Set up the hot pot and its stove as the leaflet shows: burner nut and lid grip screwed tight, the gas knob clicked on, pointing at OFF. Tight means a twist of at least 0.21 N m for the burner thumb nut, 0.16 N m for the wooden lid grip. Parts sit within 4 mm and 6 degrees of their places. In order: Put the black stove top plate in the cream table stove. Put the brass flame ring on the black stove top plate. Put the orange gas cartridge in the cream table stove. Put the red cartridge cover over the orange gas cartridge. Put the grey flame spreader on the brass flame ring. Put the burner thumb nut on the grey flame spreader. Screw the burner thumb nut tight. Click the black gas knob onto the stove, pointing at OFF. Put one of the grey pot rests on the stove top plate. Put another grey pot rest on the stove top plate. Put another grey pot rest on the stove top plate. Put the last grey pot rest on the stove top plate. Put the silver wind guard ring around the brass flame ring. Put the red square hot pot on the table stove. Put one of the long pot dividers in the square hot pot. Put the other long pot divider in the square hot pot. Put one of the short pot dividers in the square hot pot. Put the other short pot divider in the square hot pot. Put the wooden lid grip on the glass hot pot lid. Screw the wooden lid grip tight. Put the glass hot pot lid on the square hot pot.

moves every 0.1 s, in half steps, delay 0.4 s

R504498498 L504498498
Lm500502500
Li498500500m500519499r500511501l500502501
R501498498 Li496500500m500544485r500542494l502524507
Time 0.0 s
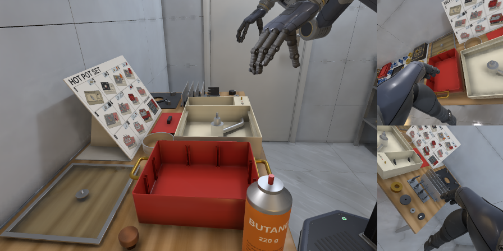C526 R575527547500600500404500474096t515488623i521606624m504606625r487607622l472604602e627515499 L549528388500600500597500526096t515512623i521394624m504394625r487393622l472396602e630523363

Li495500500m501556462r502564467l506554496
L501500498i496500500m502543456r503553448l507562468
Lm502520467r502525452l504540454
Lm501505486l502514464
Lm501501493
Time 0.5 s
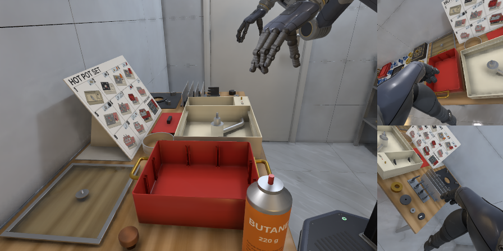C526 R575527547500600500404500474096t515488623i521606624m504606625r487607622l472604602e627515499 L549528388500600500597500526081t515512623i518394624m504437611r488435615l474421609e630523363

Lm500500495r500500498l501500497
Lr500500499l501500498
Ri501500500r500489501l500498501 Ll501500498
Ri502500500m501500500r500458494l502476507
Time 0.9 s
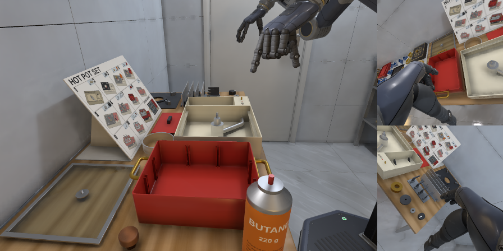C526 R575527547500600500404500474096t515488623i521606624m504606625r487607622l472604602e627515499 L549528388500600500597500526072t515512623i515395624m506457577r490460567l478462564e629523363

Rm502500500r502436467l506446496 Ll500500498
Rm502500500r503447447l507438468
Ri501500500r502475452l504460454
Ll500499499
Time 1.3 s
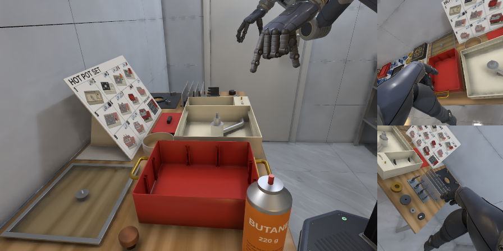C526 R575527547500600500404500474096t515488623i522605624m504606625r487592623l472599605e627515499 L549528388500600500597500526072t515512623i515395624m506457574r490460566l479462562e629523363

Rl501500485
Rt500501500i500499500m500499500r500500498l501500494 Lt500499500i500503501
R497500488502498501500t500509501i500488501m500491500l501500496 L505502504500504500500t500491502i500514502
R486504472502494501500t500511501i500485501m500488500 L503506512500508500500t500489501i500516501
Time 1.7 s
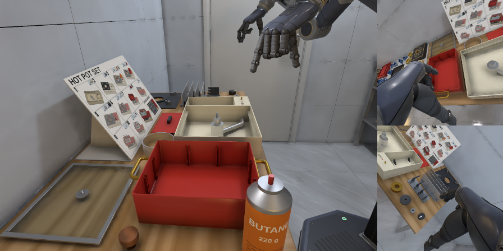C526 R575527547500600500404500474096t515488623i524605624m506606625r490540569l478539566e627515499 L549528388500600500597500526072t515512623i515395624m506457574r490460566l479462560e629523363

R470510453502490501500t500515501i500486500m500488500 L505514524502516501500t500485501i500514500
R457514435504486501500t500512500i500489500m500488500 L506522535502524501500t500488500i500510500
R447516420504482501500t500513500i500488500m500488500 L506530545500530500500t500489500i500511500
R445516414503480502500t500514500i500487500m500488500 L506532549500534500500t500488500i500506500
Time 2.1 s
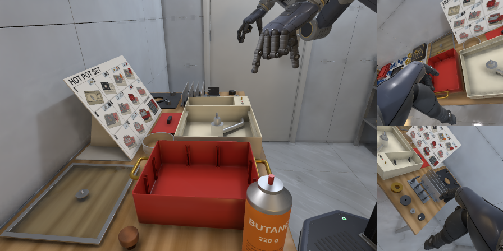C526 R573528544500600501404500472087t515495624i524595626m506599625r490540567l479539560e627516497 L549529389500600500597500523059t515505624i515407626m506457574r490460566l478461560e630523363

R445518414505480504500t500513500i500488500m500488500 L506532552502536501500t500495500i500505500
R445518414505480504500t500511500i500489500m500488500 L508534553502536501500t500497500
R443518412505480504500t500509500i500495500m500488500 L509534554500534500500t500498500
R443518412505482504500t500502500i500496500m500495500 L508534553500534500500t500497500
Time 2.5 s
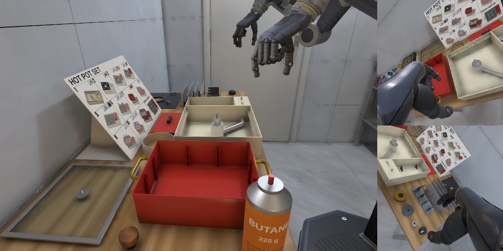C526 R562532528499600503409500459057t515511624i524580625m506584625r490540567l479539560e623521490 L550535399500600500600500501038t515491625i516420625m506457574r490460566l478461560e632525362

R443518412503482502500t500502500m500496500 L506532552502534501500i500504500
R443518412502480504500t500502499i500498499m500498499r500500499 L506530549502534501500t501489498i501513498m500500498r500500497l501500498
R445518414504480505500t501513498i499493499m500493498r500500497l500500498 L506526542502528501500t500495499i500505499m500500499r500500499l501500499
R445518414504480505500t500503500i500498500m500498500r500500499l501500500 L504518531502520501500t499501500i499496500m500500501l501500500
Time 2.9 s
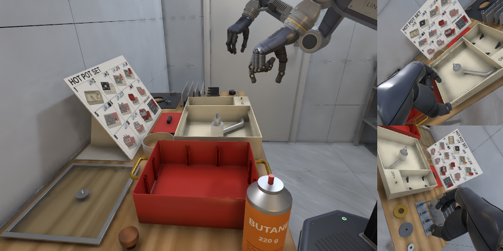C526 R547537506496600508417501445034t515522624i524570625m506571625r490540567l479539560e620525482 L551544413501600500596499471032t515486625i516421626m506457574r490460566l478461560e633526363

R445518414504480505500t501511498i500495499m500495499r500501498l500500498 L506512519502514501500t499505501r500500501l500500501
R445518414504480505500t499495501i501504501m500503501r500500501l500500501 L504506511502510501500m500500501r500500501
R444516415504482505500r500500501e473492492 L504504505
R443518412504482505500
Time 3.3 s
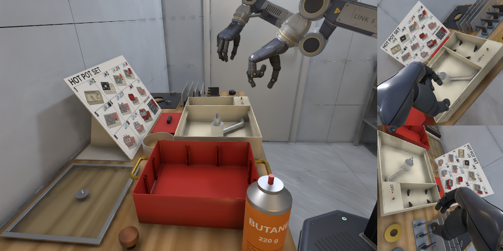C526 R535541490492599509425500434021t516529623i523565625m506566624r490540565l479539559e616526477 L552549421500600500589500454023t515480624i516427625m506457573r490460565l479461559e632525363

R445518414504480505500 L503498500500500500500
R445518414504480505500
R449514422502482507500
R458512433501484506500
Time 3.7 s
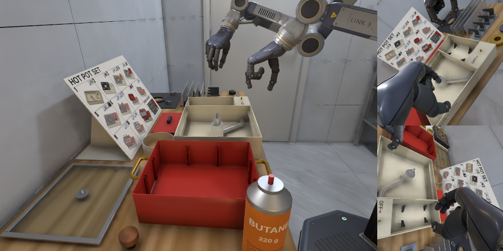C526 R520546468487599511437500422029t515525624i524569626m506569625r490540566l478539559e610525474 L552550423500600500587500450030t515484624i515422625m506457574r490460566l479461560e632525363

R469508452500490503500
R483504470500494503500
R492500484
hold
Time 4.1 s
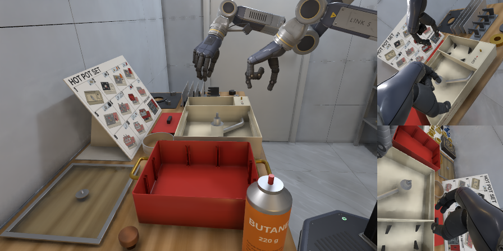C526 R509550452483598511448500414029t515525624i524569626m506569625r490540566l478539559e602521471 L552550423500600500587500450030t515484624i515422625m506457574r490460566l479461560e632525363

hold
hold
hold
R504498498 L502498497
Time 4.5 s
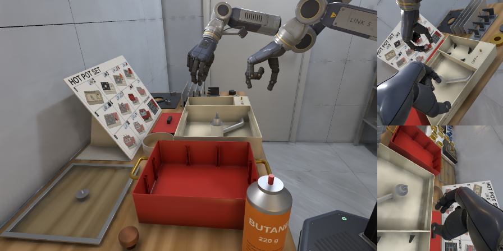C526 R506550449482598510450500414029t515525624i524569626m506569625r490540566l478539559e599520469 L552550423500600500587500450030t515484624i515422625m506457574r490460566l479461560e632525363

R505496496 L504498495
L505498496
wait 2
R503498500
B502499499
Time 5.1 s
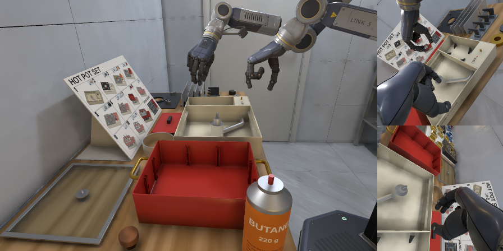C526 R507550449482598510450500414029t515525624i524569626m506569625r490540566l478539559e600520469 L552550423500600500587500450030t515484624i515422625m506457574r490460566l479461560e632525363

B507496496
B514492493
B520487489
B526483486
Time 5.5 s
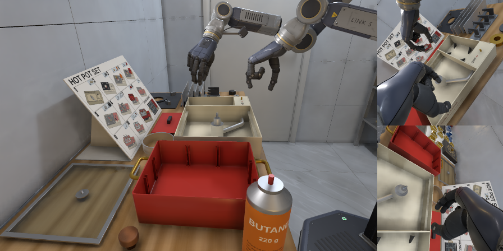C526 R507550449482598510449500414029t515525624i524569626m506569625r490540566l478539559e600520469 L552550423500600500586500450030t515484624i515422625m506457574r490460566l479461560e632525363

B533480483
B538477480
B542474477
B546471475
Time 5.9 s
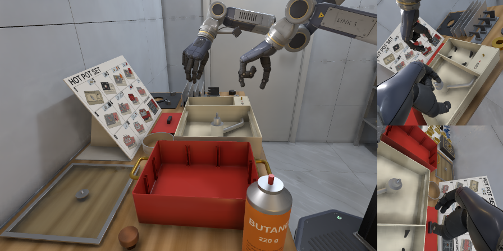C526 R497550459482598511446500416029t515525624i524569626m506569625r490540566l478539559e592520475 L541550431500600500585500447030t515484624i515422625m506457574r490460566l479461560e621525368

B549469473
B551467472
B553466471
B555466471
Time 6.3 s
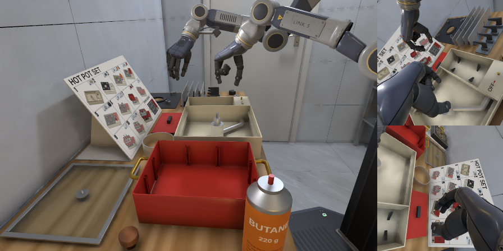C526 R482550476483598512441500419029t515525624i524569626m506569625r490540566l478539559e576520487 L524550445500600500581500441030t515484624i515422625m506457574r490460566l479461560e598525378

B555466471
B553466471
B551467472
B549469474
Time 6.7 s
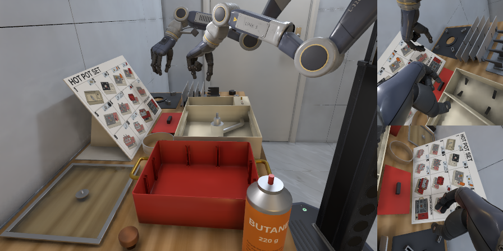C526 R462550502484598513434500425029t515525624i524569626m506569625r490540566l478539559e558520504 L502550467500600500575500434030t515484624i515422625m506457574r490460566l479461560e569525394

B546471475
B542474477
B538477480
B533480483
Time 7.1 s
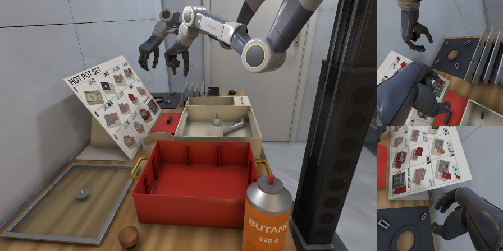C526 R444550532486598515427500432029t515525624i524569626m506569625r490540566l478539559e541520522 L480550494500600500569500427030t515484624i515422625m506457574r490460566l479461560e543525411

B526483486
B520487489
B514492492
B507496496
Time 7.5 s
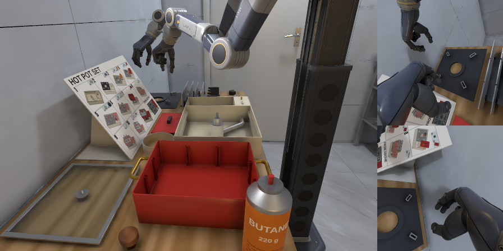C526 R435550549487598516423500436030t515525624i524569626m506569625r490540566l478539559e530520537 L469550509500600500565500424030t515484624i515422625m506457574r490460566l479461560e525525426

hold
hold
hold
hold
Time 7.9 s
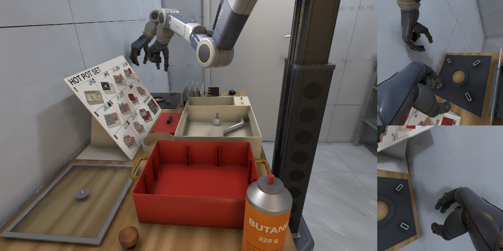C526 R431550557487598516422500438030t515525624i524569626m506569625r490540566l478539559e526521543 L464550517500600500563500422030t515484624i515422625m506457574r490460566l479461560e518525432

hold
hold
hold
hold
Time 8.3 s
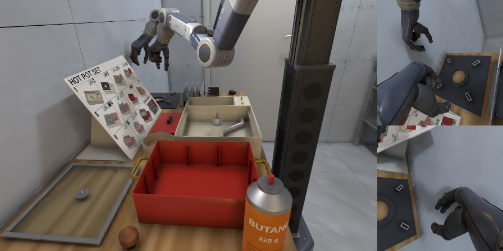C526 R432550557487598516422500438030t515525624i524569626m506569625r490540566l478539559e526520543 L464550516500600500563500422030t515484624i515422625m506457574r490460566l479461560e518525432

hold
hold
R501502498 L501502498
R501512498e497512500 L501512498e499512502
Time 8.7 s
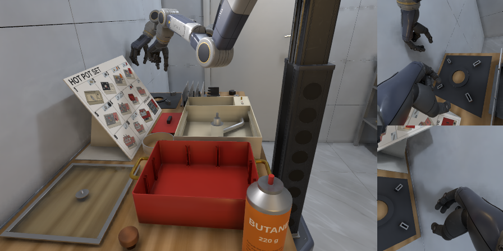C526 R431550557487598516422500438030t515525624i524569626m506569625r490540566l478539559e526520543 L464550516500600500563500422030t515484624i515422625m506457574r490460566l479461560e518525432

R502526497e497528500 L501526498e499528502
R502538497e497538500 L502540497e499538502
R501546498e498540499 L502548497e500540500
R501546498e500540500 L502548497e500540500
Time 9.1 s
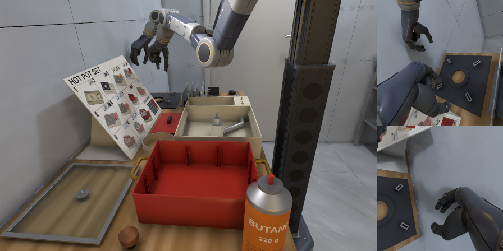C526 R431551557487598516422500438030t515525624i524569626m506569625r490540566l478539559e526521542 L464552516500600500563500422030t515484624i515422625m506457574r490460566l479461560e518526432

R502540497e499538502 L501540498e497538500
R502536497e497538500 L501534498e497538500
R502538497e497538500 L501536498e499538502
R502538497e497538500 L501538498e499538502
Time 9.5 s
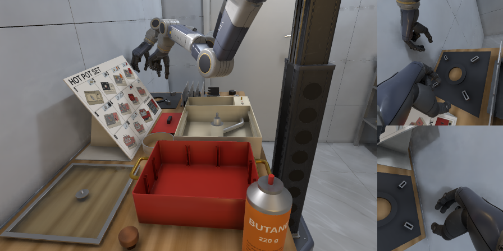C526 R431562557487598516422500438030t515525624i524569626m506569625r490540566l478539559e526531542 L464562516500600500563500422030t515484624i515422625m506457574r490460566l479461560e518535431

R503536500e497538500 L502538497e499538502
R501536498e497538500 L502536497e499538502
R502536497e499538502 L501536498e499538502
R502530497e498536503 L501532498e498536503
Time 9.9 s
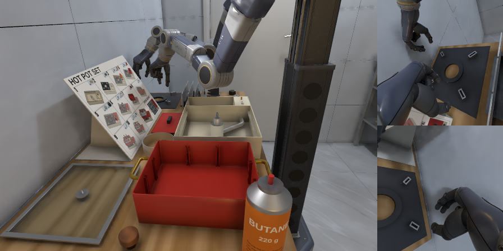C526 R431572557487598516422500438030t515525624i524569626m506569625r490540566l478539559e526539542 L464572516500600500563500422030t515484624i515422625m506457574r490460566l479461560e518544432

R501520498e495530504 L501520498e495532504
R501506498
hold
hold
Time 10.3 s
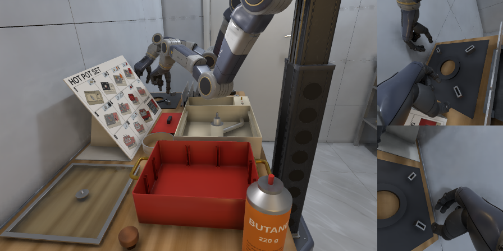C526 R432579557487598516422500438030t515525624i524569626m506569625r490540566l478539559e526548542 L464580516500600500563500422030t515484624i515422625m506457574r490460566l479461560e518553432

L504502498
hold
R503498500 L503498500
R508488509 L508486506500502500500
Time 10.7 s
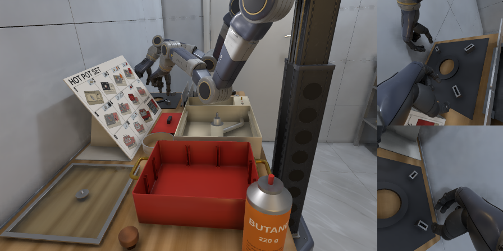C526 R432580557487598516422500438030t515525624i524569626m506569625r490540566l478539559e526550543 L464580516500600500563500422030t515484624i515422625m506457574r490460566l479461560e518555432

R514482515500502500500 L514482511
R514498515 L513500512500502500500
R513518512 L510522507
R508526506 L506526502
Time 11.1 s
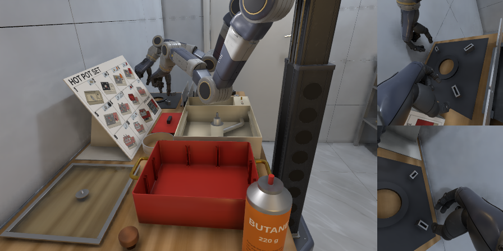C526 R432578559487598516422500438030t515525624i524569626m506569625r490540566l478539559e526550543 L465578517500600500562500422030t515484624i515422625m506457574r490460566l479461560e517554433

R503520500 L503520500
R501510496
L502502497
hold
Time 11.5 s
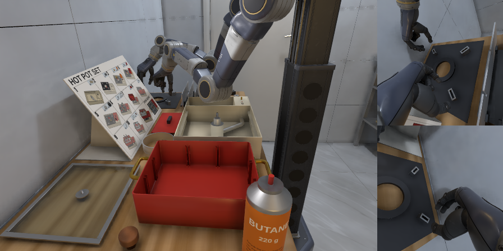C526 R434581561487598516421500438030t515525624i524569626m506569625r490540566l478539559e527551543 L467582519500600500562500421030t515484624i515422625m506457574r490460566l479461560e518555433

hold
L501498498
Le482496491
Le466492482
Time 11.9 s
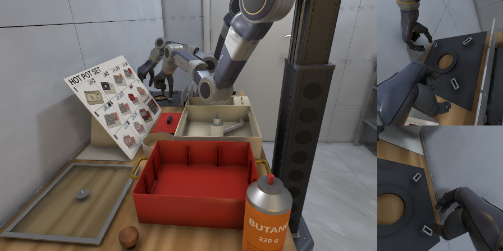C526 R434583561487598516421500438030t515525624i524569626m506569625r490540566l478539559e527551543 L467583519500600500562500421030t515484624i515422625m506457574r490460566l479461560e518555433

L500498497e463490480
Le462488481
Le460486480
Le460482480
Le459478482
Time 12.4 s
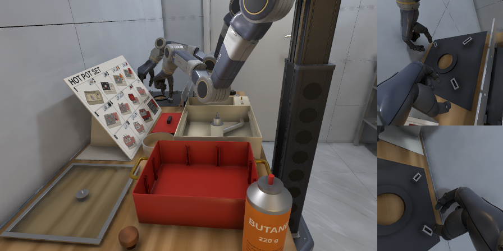C526 R434583561487598516421500438030t515525624i524569626m506569625r490540566l478539559e527551543 L467583519500600500562500421030t515484624i515422625m506457574r490460566l479461560e513554429

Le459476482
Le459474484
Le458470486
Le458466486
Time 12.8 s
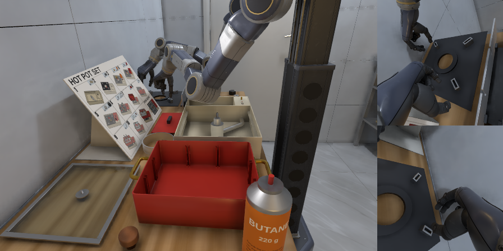C526 R434583561487598516421500438030t515525624i524569626m506569625r490540566l478539559e527551543 L467583519500600500562500421030t515484624i515422625m506457574r490460566l479461560e504550425

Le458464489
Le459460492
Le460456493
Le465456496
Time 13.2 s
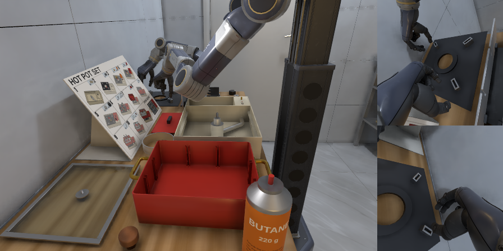C526 R434583561487598516421500438030t515525624i524569626m506569625r490540566l478539559e527551543 L467583519500600500562500421030t515484624i515422625m506457574r490460566l479461560e495544421

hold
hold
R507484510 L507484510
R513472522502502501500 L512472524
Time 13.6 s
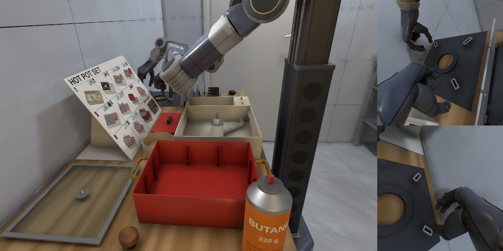C526 R434583561487598516421500438030t515525624i524569626m506569625r490540566l478539559e527551543 L467583519500600500562500421030t515484624i515422625m506457574r490460566l479461560e487534419

R514480531 L514480531499502502500
R514498531 L514498528
R510512517 L510512517
R505520504 L503520502e502502504
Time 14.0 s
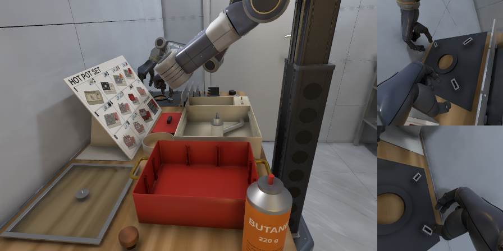C526 R435580563487598517421500439030t515525624i524569626m506569625r490540566l478539559e528550544 L468580522500600500562500421030t515484624i515422625m506457574r490460566l479461560e486532422

R502512497 L502514497
R501502496
hold
hold
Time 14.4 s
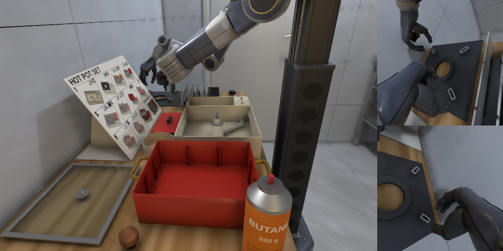C526 R437582568487598516421500439030t515525624i524569626m506569625r490540566l478539559e528550545 L470582526500600499561499421030t515484624i515422625m506457574r490460566l479461560e487532426

R503498500
hold
R502506497 L500508497
R505522494 L500522497503500500500
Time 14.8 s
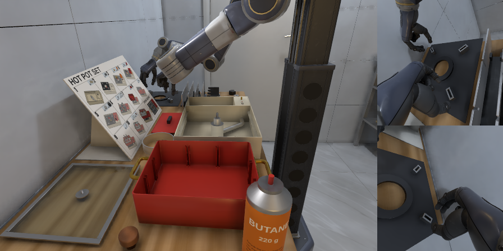C526 R437583568487598517421500439030t515525624i524569626m506569625r490540566l478539559e529551544 L470583526500600499561500421030t515484624i515422625m506457574r490460566l479461560e487532426

R505534494 L501534498
R502538497 L501540496
R500534500 L502534497
R499526502 L501526498
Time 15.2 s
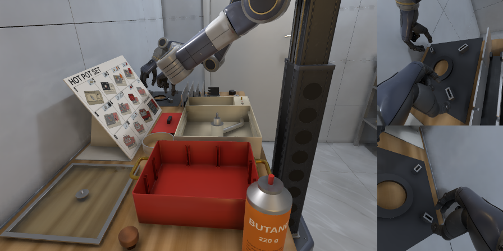C526 R437586567487598517421500439030t515525624i524569626m506569625r490540566l478539559e529551544 L469586526500600500561500421030t515484624i515422625m506457574r490460566l479461560e487533426

R499514502500500500500 L501518498
R501504498
hold
Rt500505500i500495500m500496500 Lt500494500i500504500
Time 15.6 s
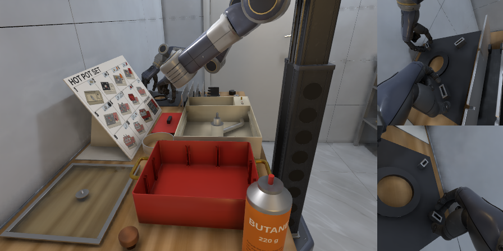C526 R437593568487598517421500439030t515525624i524569626m506569625r490540566l478539559e529552543 L469593526500600500561500421030t515484624i515422625m506457574r490460566l479461560e490536426

Ri500494500 Li500505500
Rt500505500i500494500m500495500 Lt500494500i500505500
Rt500505500i500494500m500495500 Lt500495500i500505500
Ri500494500m500495500 Lt500496500i500505500
